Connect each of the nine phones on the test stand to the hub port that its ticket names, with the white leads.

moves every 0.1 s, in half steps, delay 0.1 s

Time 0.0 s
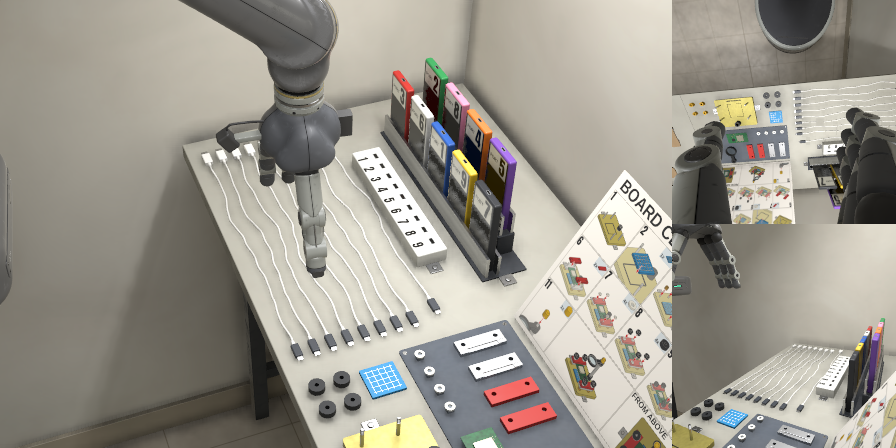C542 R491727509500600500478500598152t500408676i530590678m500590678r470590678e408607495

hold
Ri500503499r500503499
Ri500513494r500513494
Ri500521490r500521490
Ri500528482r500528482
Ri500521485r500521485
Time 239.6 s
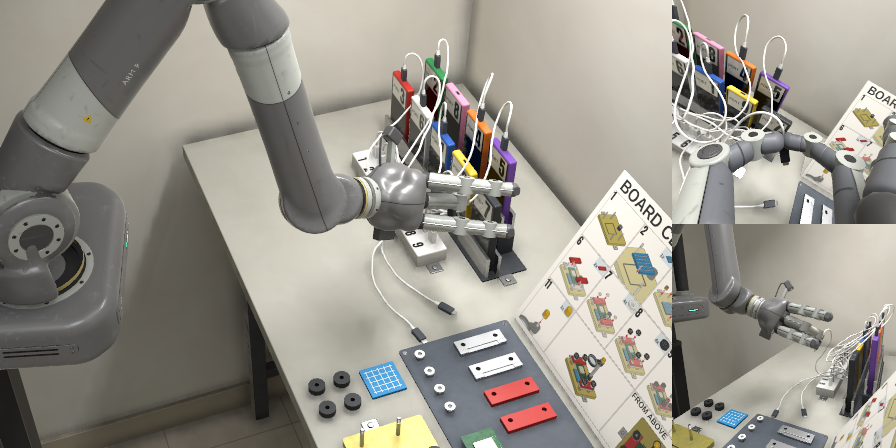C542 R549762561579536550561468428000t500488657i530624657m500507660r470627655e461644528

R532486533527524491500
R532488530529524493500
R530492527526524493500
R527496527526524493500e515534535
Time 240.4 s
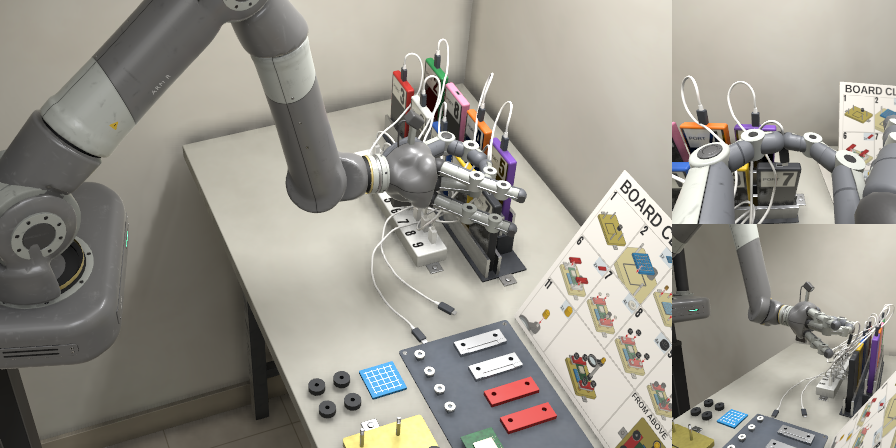C542 R562758573596510527527498404000t500488657i530624657m500507660r470627655e469657539

R507508505
R501502501501502499500
hold
hold
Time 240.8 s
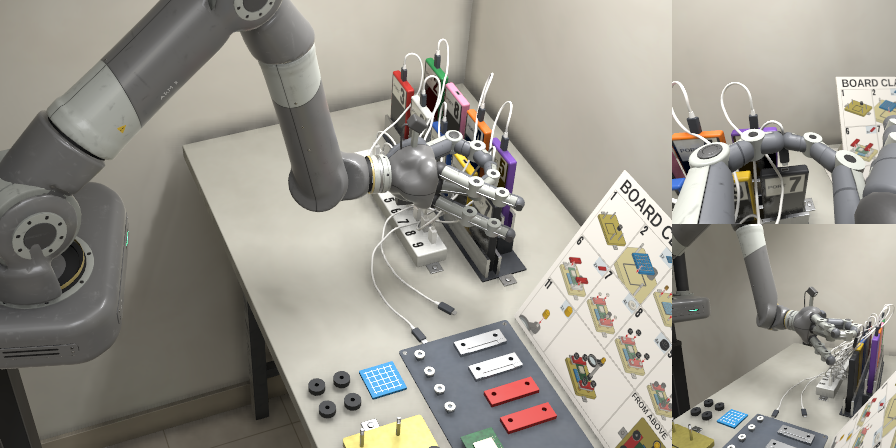C542 R564760575597507522522504402000t500488657i530624657m500507660r470627655e471661542

R501510499500496500500
R503520500500494500500
hold
R500504500500498500500
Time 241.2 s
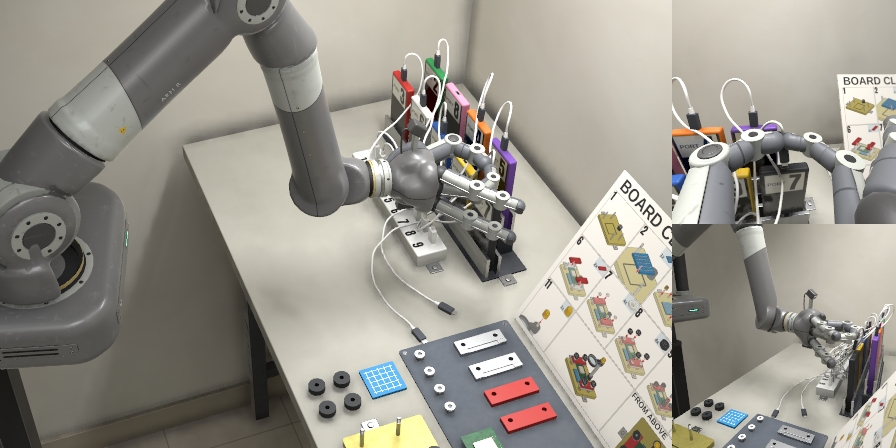C542 R564762575597507524524504403000t500488657i530624657m500507660r470627655e472663542

hold
hold
R504502502
R506504503
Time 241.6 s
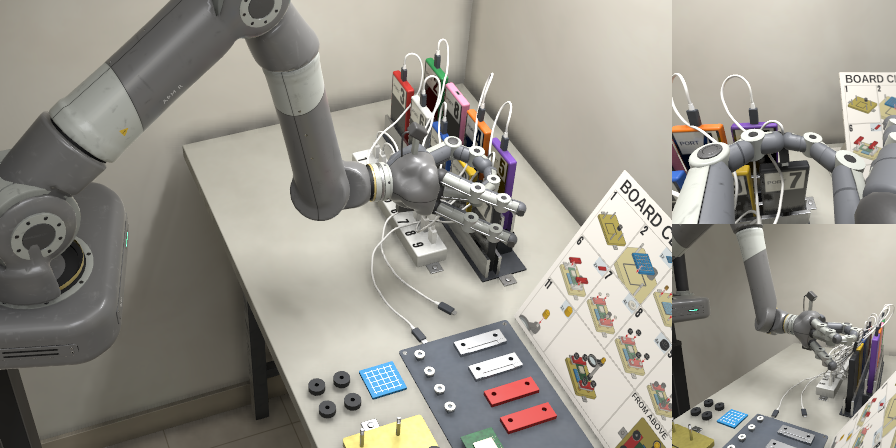C542 R564763575597507525525504403000t500488657i530624657m500507660r470627655e473664541

R506506500
R504506499
R503508500
R500510500
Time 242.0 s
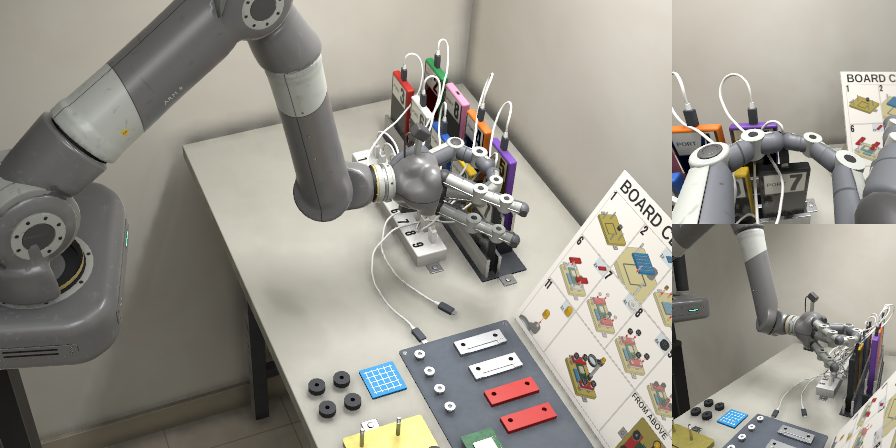C542 R566763575597507525525504403000t500488657i530624657m500507660r470627655e473665542

R494512497
R492514494
R491520490
R491526490
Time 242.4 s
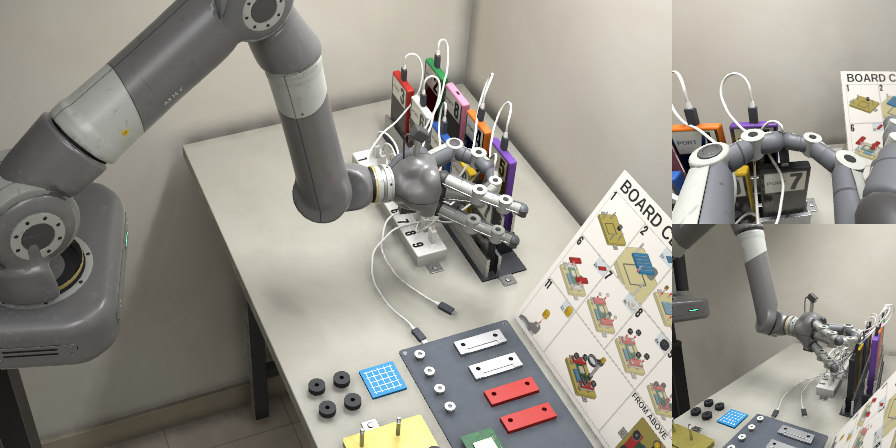C542 R565764575597506525525504403000t500488657i530624657m500507660r470627655e474665542

R489528491
R492530491
R493528493i500501500
hold
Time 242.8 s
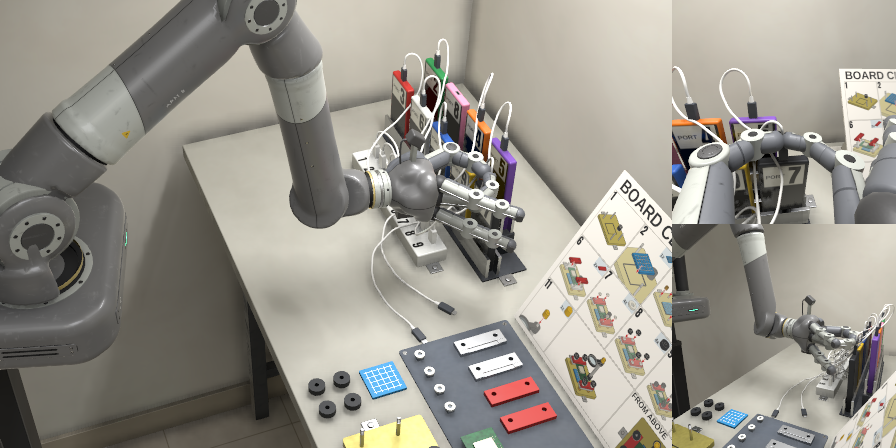C542 R564765574597505525525504403000t500488658i530624657m500507661r470627655e475667542

hold
R497510497t500501499m500488490r500498502
R500498497t500491500m500513498
R499496499t500490500m500515498
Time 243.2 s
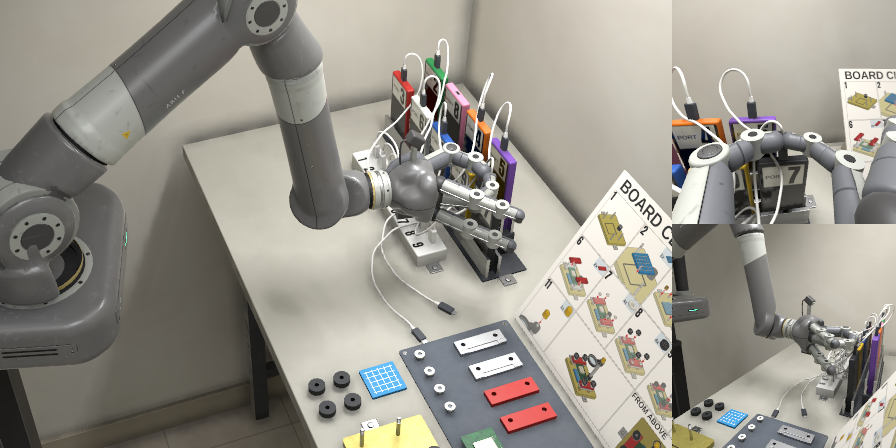C542 R564765574597506525525504403000t500488658i530625657m500507661r470627655e474666542

Rt500490500m500517499
R489498497t500496500m500506501
R482500492t500500499m500499501
R486498494t500502500
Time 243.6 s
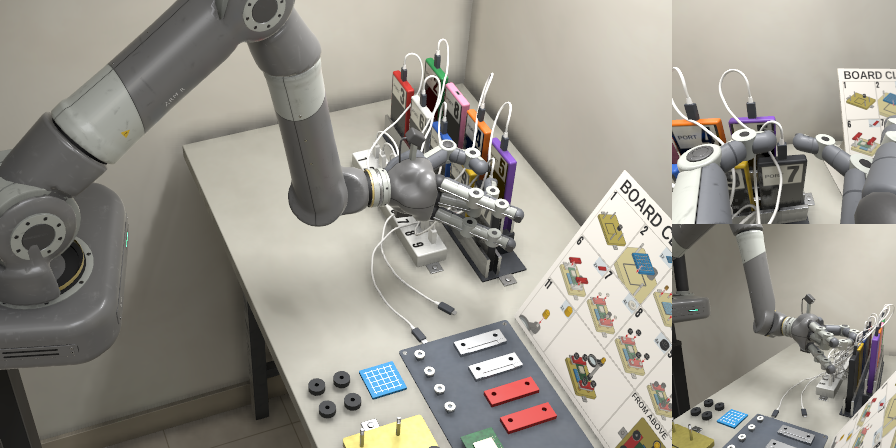C542 R563765573597507525525504403020t500478658i530625657m500522659r470625657e473665541

hold
hold
Rm500499500
R496500498
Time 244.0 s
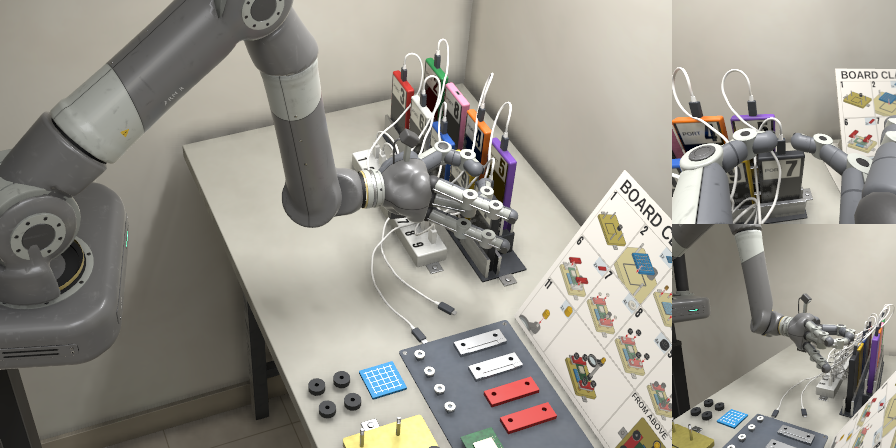C542 R561764573597507525525504403015t500480658i530625657m500518660r470625657e473664541

R478496490
R456490481499498501500
R442490472494494503500e482472495
R439494466490490504500
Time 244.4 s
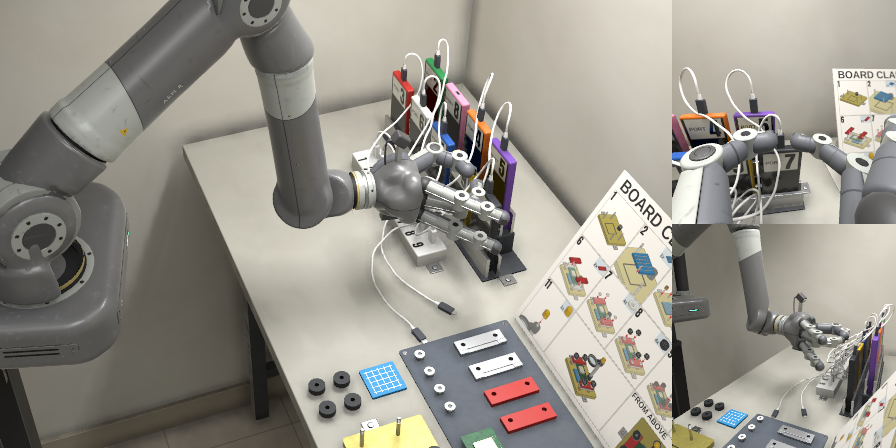C542 R556764571596508525525503403015t500480658i530625657m500518660r470625657e472662540

R452500471484484506500
R469504474478478509500
R477508478475474511500
R480512481474474510500
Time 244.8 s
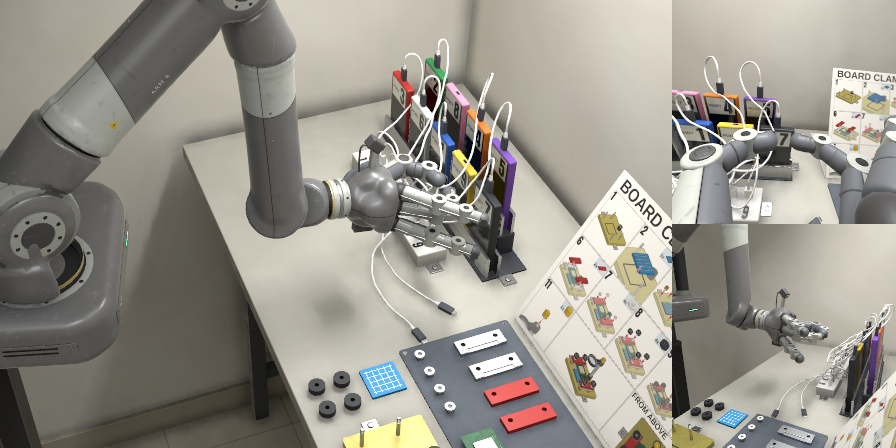C542 R545763564592516535537494407014t500480658i530625657m500518660r470625657e468655537

R482516484474474510500
R485520484475476511500
R488522484475476511500
R489526485474474510500
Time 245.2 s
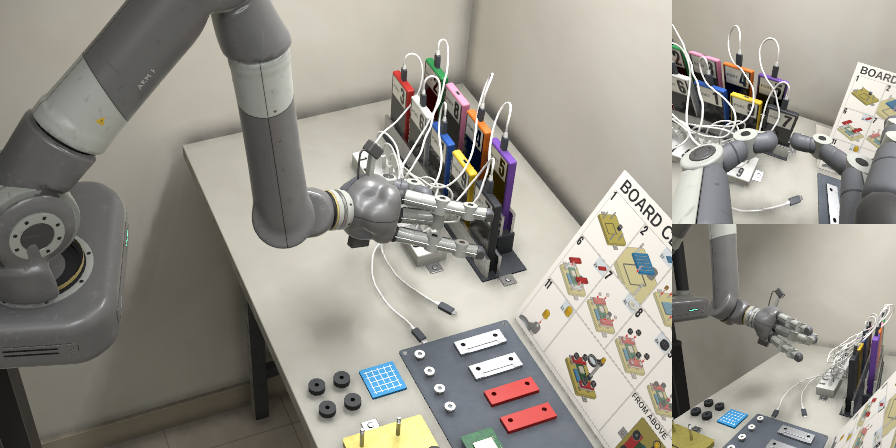C542 R541767561582531548555480419014t500480658i530625657m500518660r470625657e465649532

R492526488474474510500
R495528488474476510500e490494501
R494528487474476510500e491496505
R494530487473474509500e496498504
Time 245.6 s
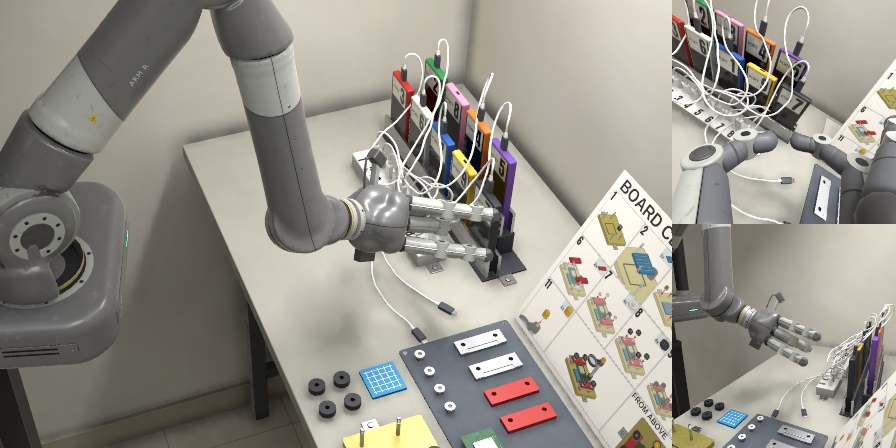C542 R539774558570546555571470436014t500480658i530625657m500518660r470625657e463647530

R498530486473474509500e498500504
R498530483473476509500
R498528483473476509500
R495526483473476509500
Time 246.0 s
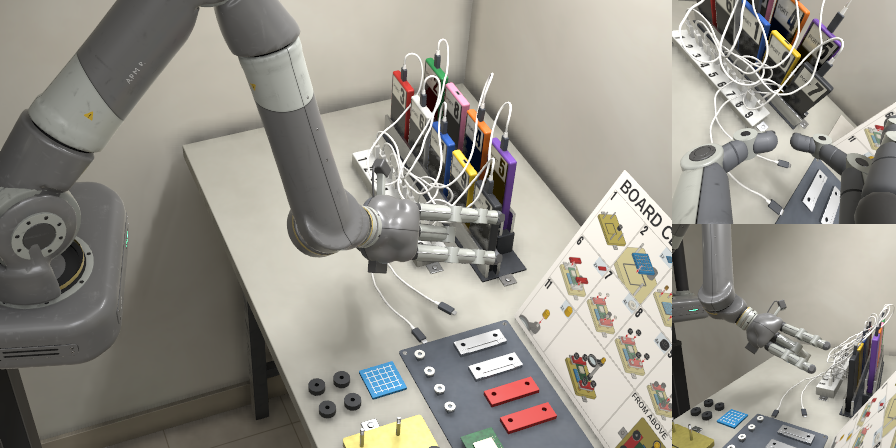C542 R538781555555562556583464458014t500480658i530625657m500518660r470625657e463647531

R495524480471478507500
R497522479473478506500
R497520479473478506500e493506519
R497518473470478506500e492506524
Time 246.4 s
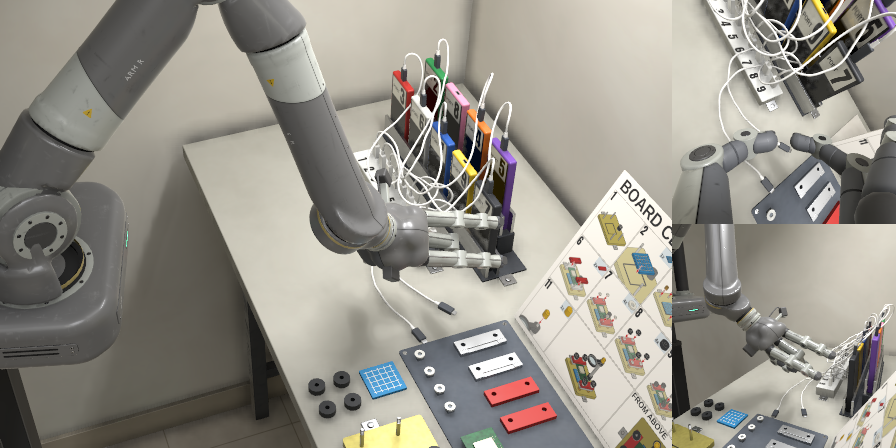C542 R537787550542575551590462482014t500480658i530625657m500518660r470625657e463648533

R496514471470478506500e490502522
R496512471470480506500
R494512473468480507500
R494510473467480505500
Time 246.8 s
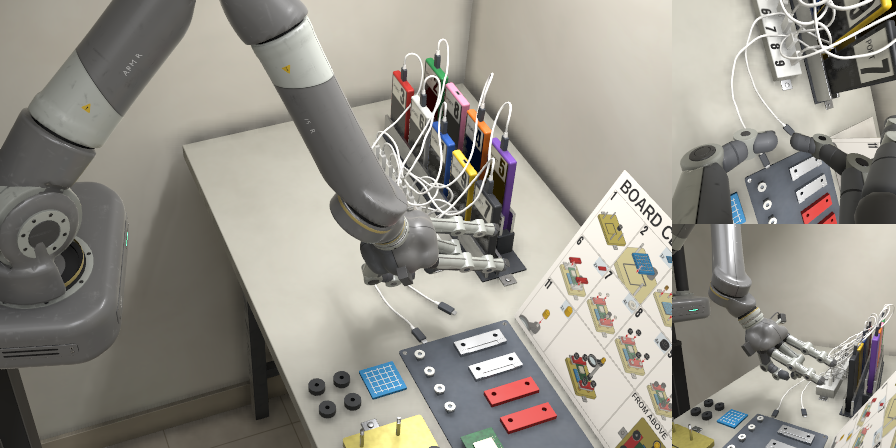C542 R536790544531587538593464506014t500480658i530625657m500518660r470625657e461649538

R494510473467480505500
R496510474470482506500
R498512477467482505500
R498512483467482505500
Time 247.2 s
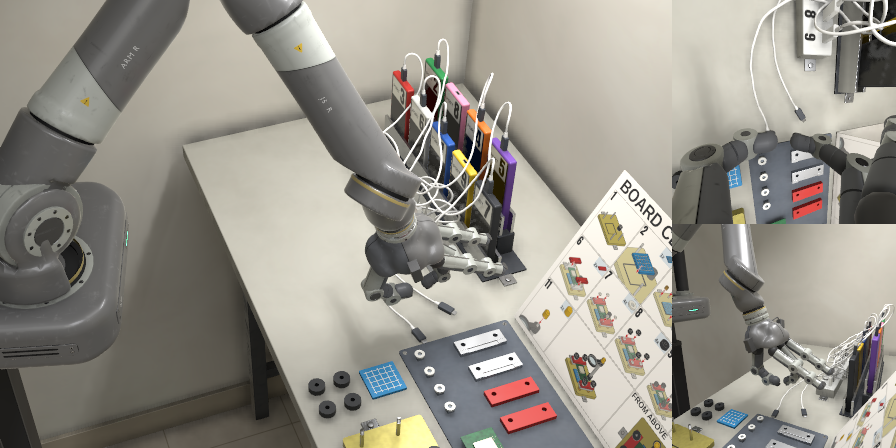C542 R534793537523595521592472527014t500480658i530625657m500518660r470625657e459652545

R498514489467484505500
R502516493468484507500
R504520496476488506500
R504520499483492502500
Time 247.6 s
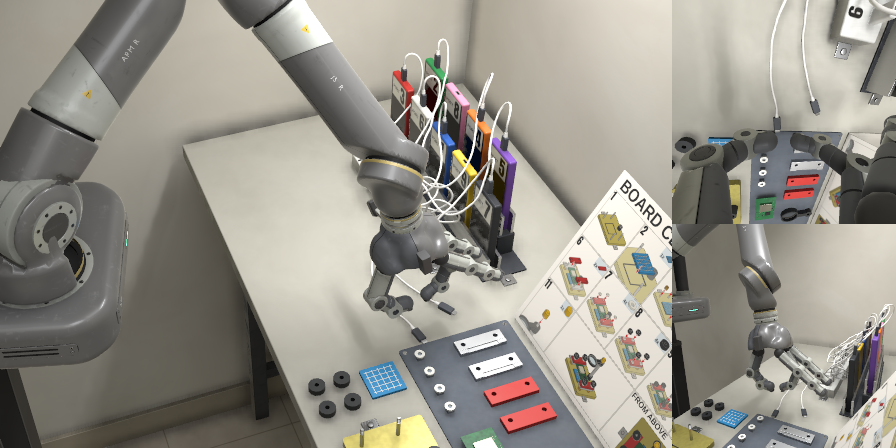C542 R534796533517599500588485545014t500480658i530625657m500518660r470625657e455660558

hold
R501502501
R500500500500500500500
hold
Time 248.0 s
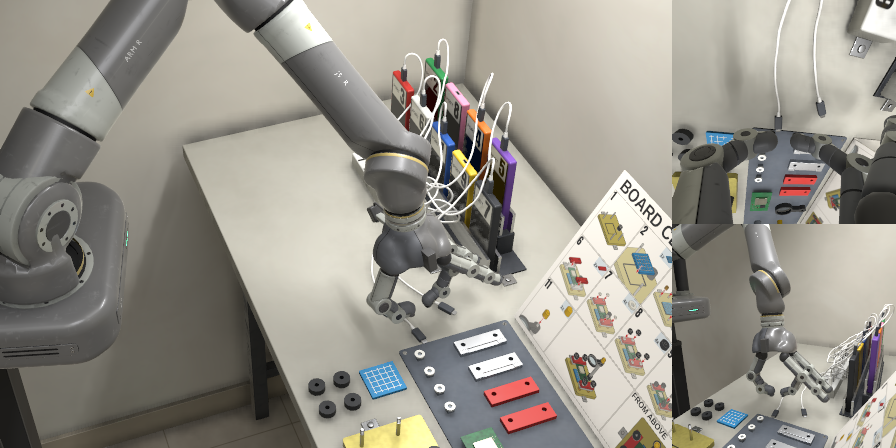C542 R535798533516598493586489549014t500480658i530625657m500518660r470625657e454664563

R499506501
R490536507
R484566509500500503500
R487560506
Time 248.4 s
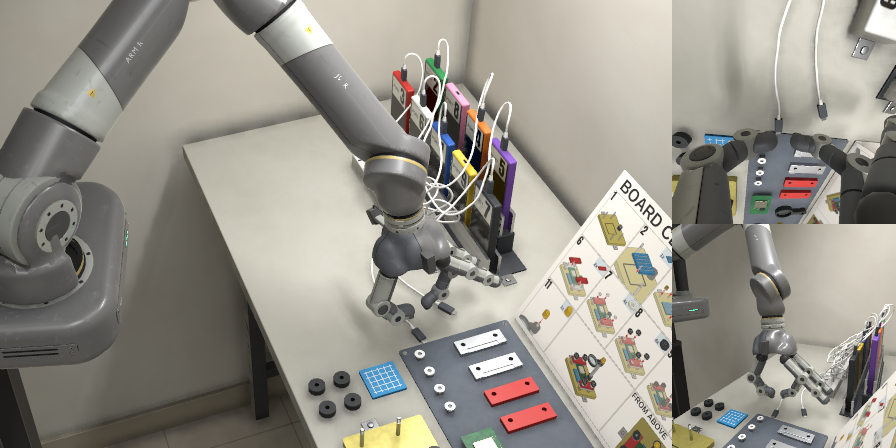C542 R534802534516598493586489549014t500480658i530625657m500518660r470625657e455666563

R496538501
R499516499
hold
hold
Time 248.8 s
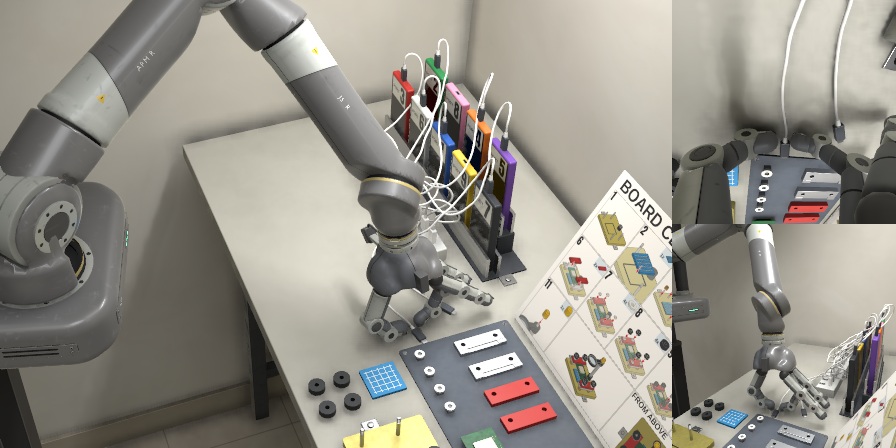C542 R532811535515599493587491549014t500481657i530625657m500518660r470625657e459671565

Rt500503501m500495500
hold
Rt500503501
Rt500503501m500495500
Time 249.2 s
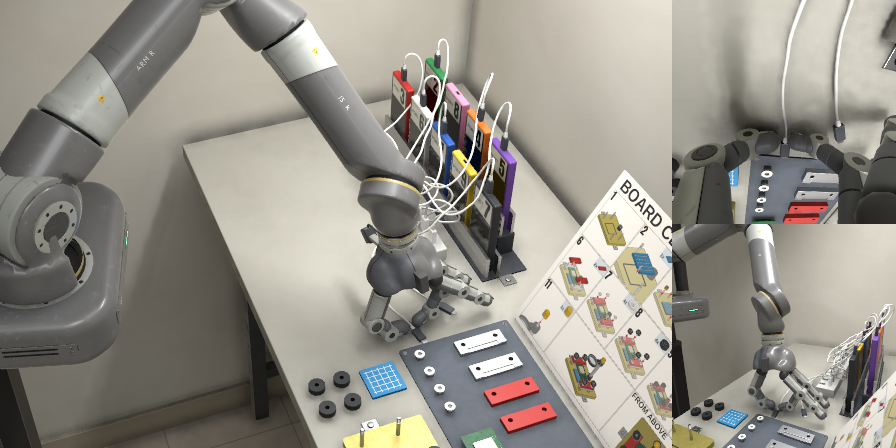C542 R532811535515599493586491549007t500483657i530625657m500514660r470625657e459671564

Rt500503501m500495500
Rt500503501m500495500
Rt500503501m500496500
Rt500503501m500497500
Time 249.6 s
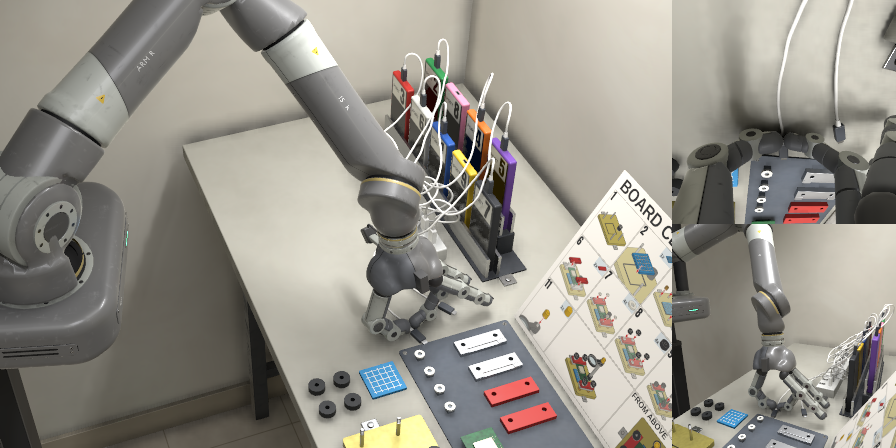C542 R532811535515599493586491549000t500487657i530625657m500509660r470625657e459671564

Rt500502499m500494497r500499501
Rt500510494i500495504m500482488r500496503
Rt500517489i500493506m500472479r500493506
Rt500519487i500493506m500469476r500492506
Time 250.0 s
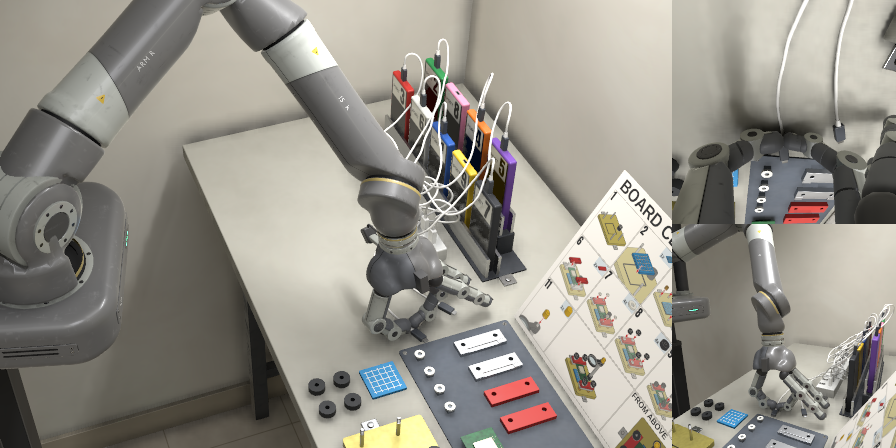C542 R532811535515599493586491549000t500488657i530622659m500508660r470622659e459671564

Ri500492506r500492506
Rt500519487i500492506m500469475r500492506
Ri500492506r500492505
Ri500512490r500512490
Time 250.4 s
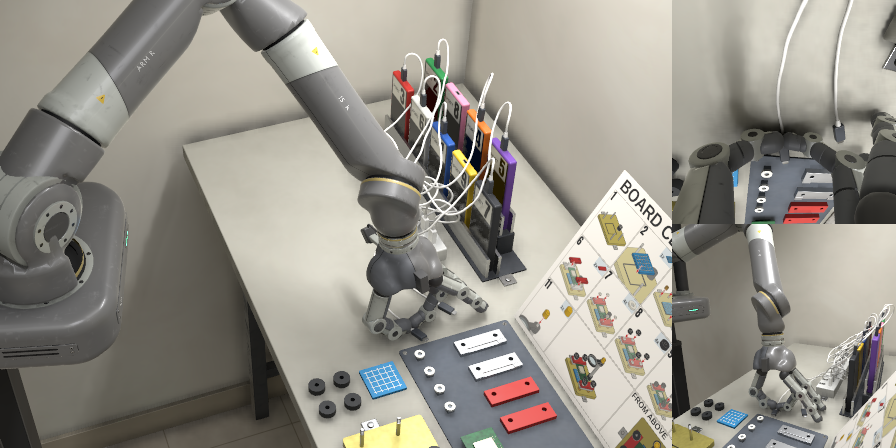C542 R532811535515599493586491549000t500488657i530613666m500507660r470613666e459671564

hold
Rr500513490
Rr500506495
hold
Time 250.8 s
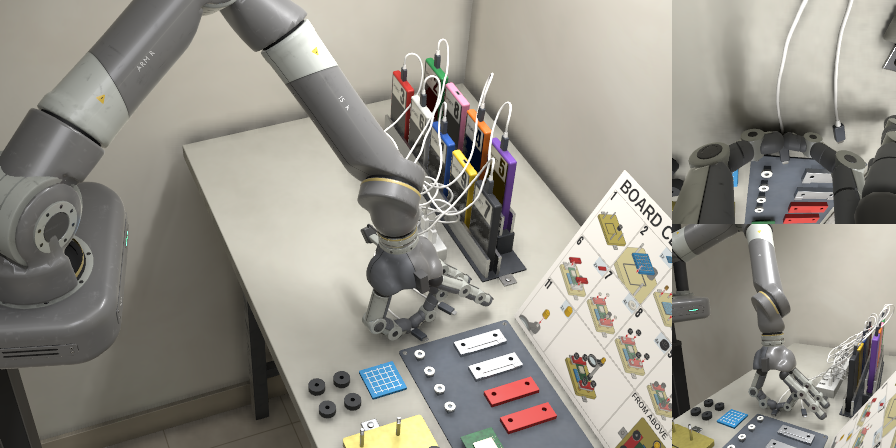C542 R532811535515599493586491549000t500488657i530625656m500507660r470625656e459671564

hold
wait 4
R490484498503502497500
R483466496507506493500
R485458498516512488500
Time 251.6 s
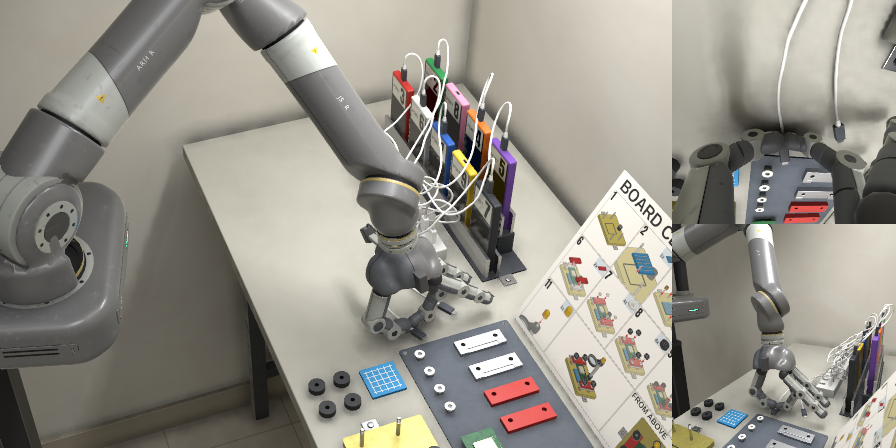C542 R532810535515599493587490549000t500488657i530626656m500507660r470627655e458670564

R487460501525516486500
R490456504528518486500
R490450509529520485500e488434433
R489444518529520485500
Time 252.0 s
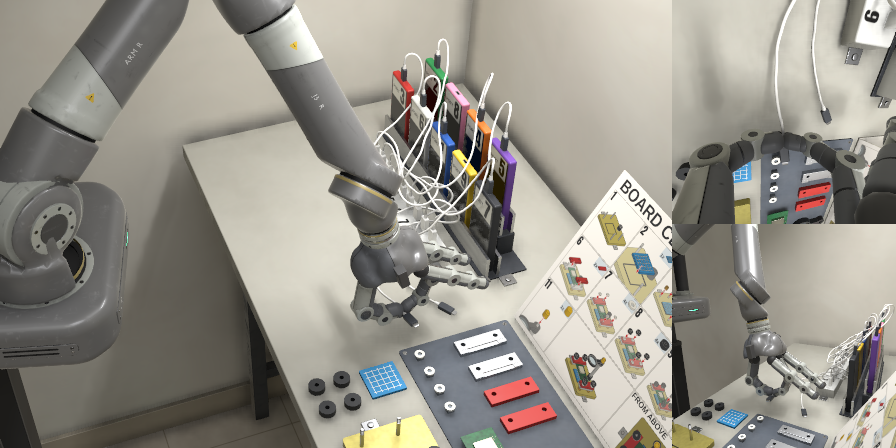C542 R529800535526596507590474536000t500488657i530626656m500507660r470627655e456654551

R493438522529518485500
R496432528530518486500
R497430532530518486500
R498428540530518486500
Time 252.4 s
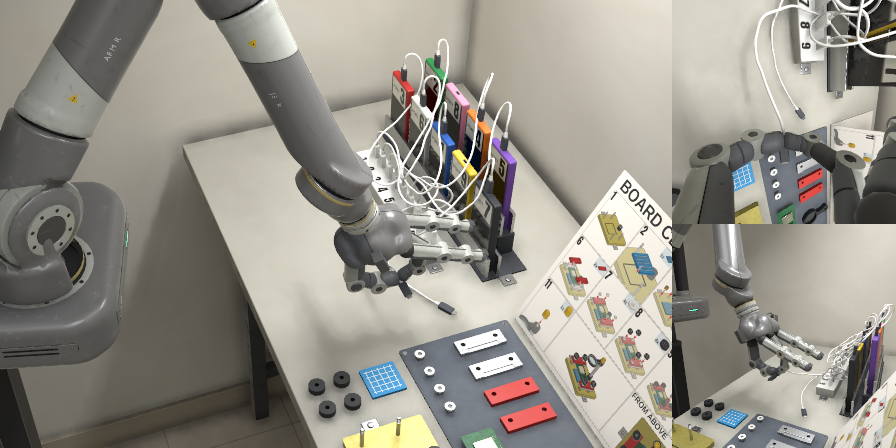C542 R527786540539589523589457514000t500488657i530626656m500507660r470627655e449642539

R500426545530518486500e452466476
R503426551530516486500
R506428557530516486500
R507432561532518487500
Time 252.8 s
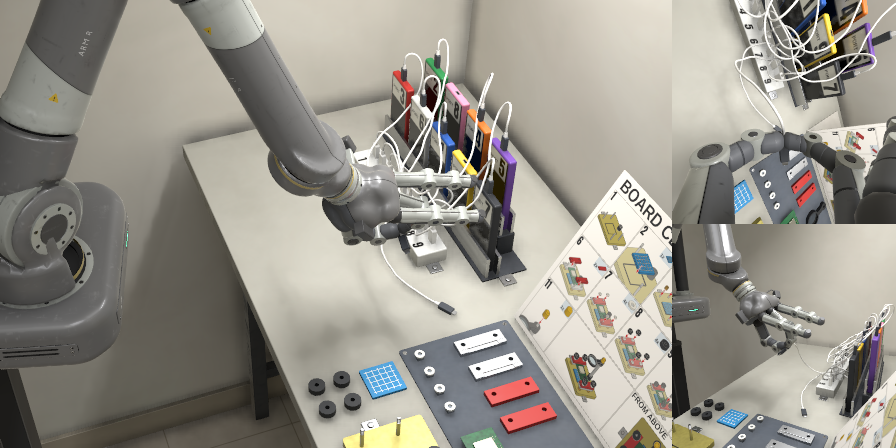C542 R528770551552577536584447491000t500488657i530626656m500507660r470627655e439633533

R511434566532518487500
R513440569532518487500
R516444572532516487500e478500517
R519452575533518489500e484508530
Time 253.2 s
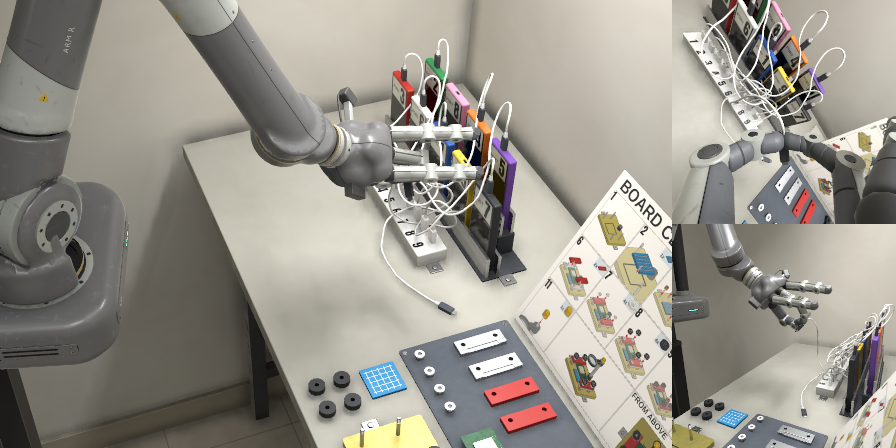C542 R530755565565562545576445466000t500488657i530626656m500507660r470627655e431630530

R521460578532518490500e492514539
R524468581532518490500
R526476582532518490500
R528484582533520492500
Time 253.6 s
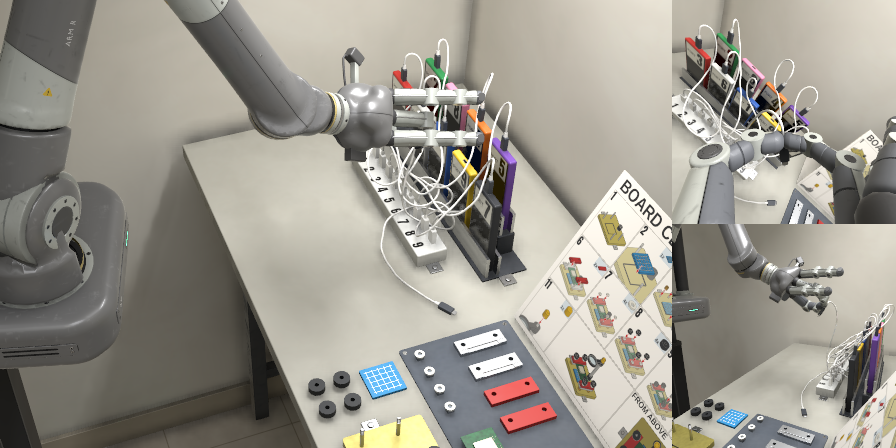C542 R535745582575546548566451444000t500488657i530626656m500507660r470627655e429632538

R528490582533520492500
R530496581533520492500e502552577
R531502580533520492500e500558581
R530508578532522493500
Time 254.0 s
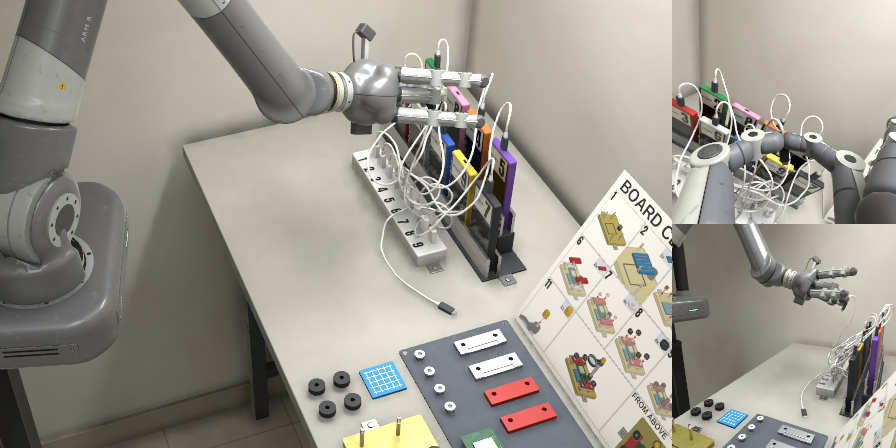C542 R542742601584530545554464424000t500488657i530626656m500507660r470627655e429641553

R532510574530522494500
R530514570530522494500
R528516564531522496500
R525516555531522496500
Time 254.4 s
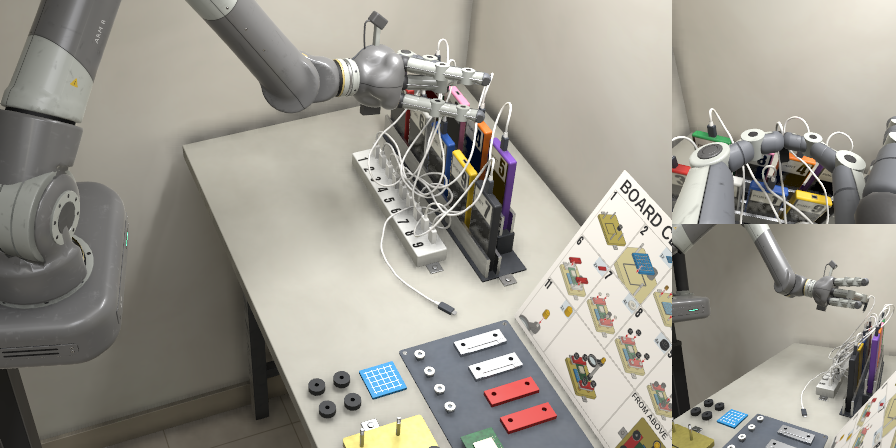C542 R549744617592516536539482410000t500488657i530626656m500507660r470627655e430654568

R522516545529522496500
R517518533521518497500
R512516519513512496500
R507508507
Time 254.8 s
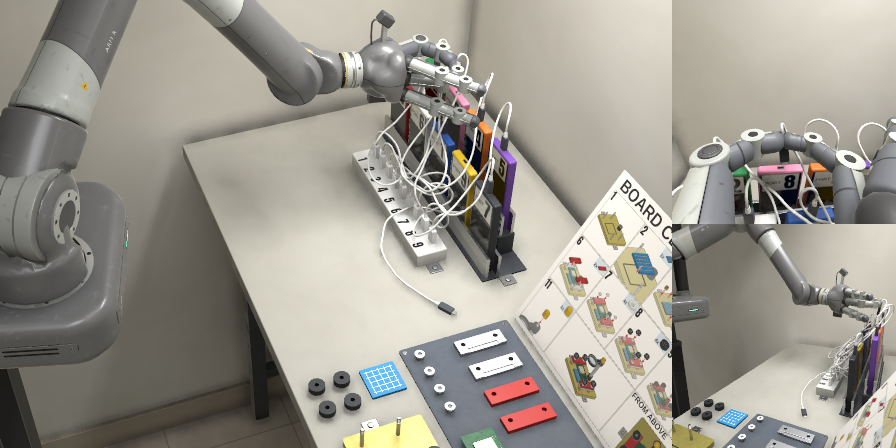C542 R554748627597508524524501403000t500488657i530626656m500507660r470627655e431668578

hold
hold
hold
R504512499501496501500
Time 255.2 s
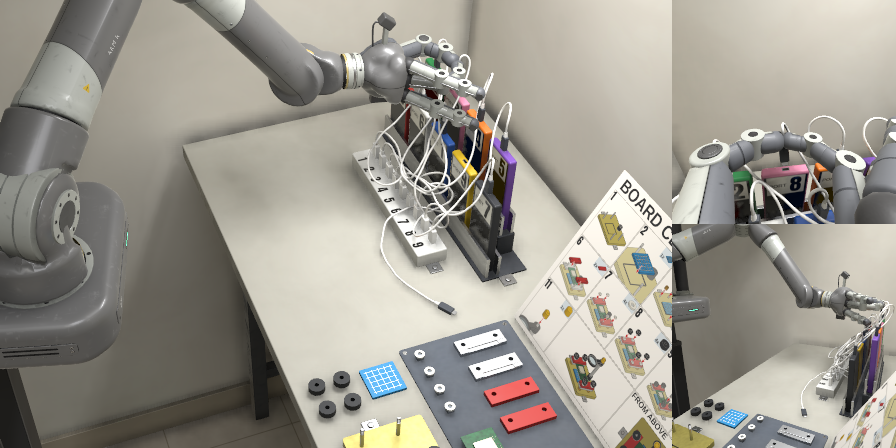C542 R555749628597506521521503402000t500488657i530626656m500507660r470627655e431671579

R506522497503494503500
R506518497
hold
hold
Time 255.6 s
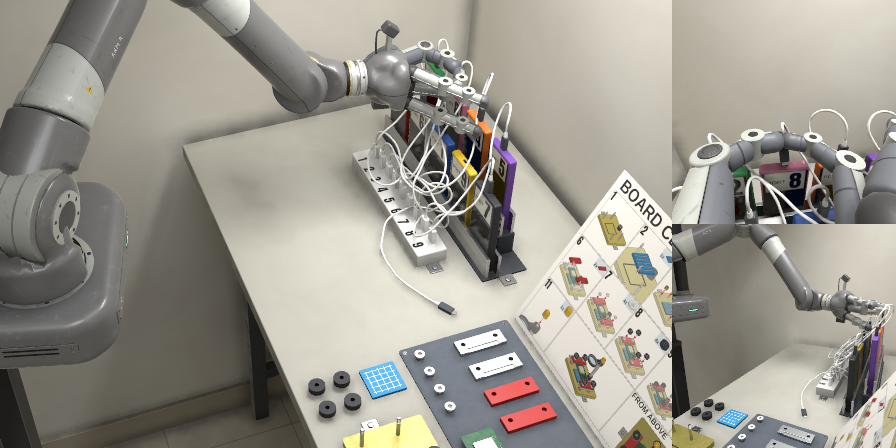C542 R556752628597507524524504403000t500488657i530626656m500507660r470627655e433672580

hold
R501502499
R503504500
R504504502
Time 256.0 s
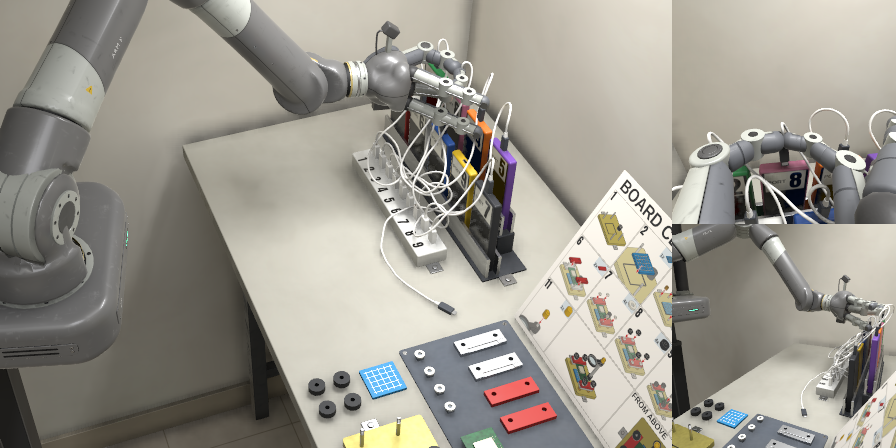C542 R556752628597507524524504403000t500488657i530626656m500507660r470627655e433672580

R503506500
R501508499
R501510499
R497512497
